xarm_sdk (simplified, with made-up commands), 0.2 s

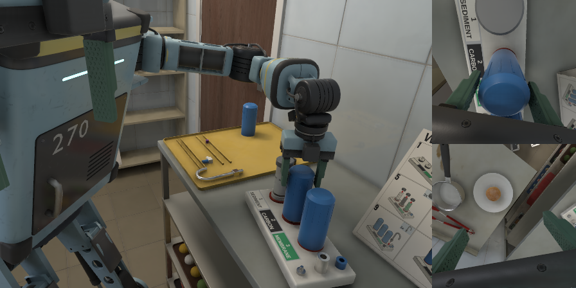R 320 -290 431, 0 0 -100, 0 100 0, 110. L 523 183 142, 0 1 -100, 97 25 0, 67. Base. Camera 500 -466 536, -25 86 -44, 95 30 4
right.set_servo_cartesian([319.8, -290.4, 431.2, 179.9, 0.0, 180.0])
right.set_gripper_position(850)
left.set_servo_cartesian([522.8, 183.2, 141.8, 179.8, -0.5, 104.4])
left.set_gripper_position(519)
base.move(0.0, 0.0, 0.0)

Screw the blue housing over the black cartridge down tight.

left.set_servo_cartesian([522.8, 183.2, 141.6, 179.9, -0.5, 104.1])
left.set_gripper_position(365)
base.move(-0.1, 0.0, 0.0)
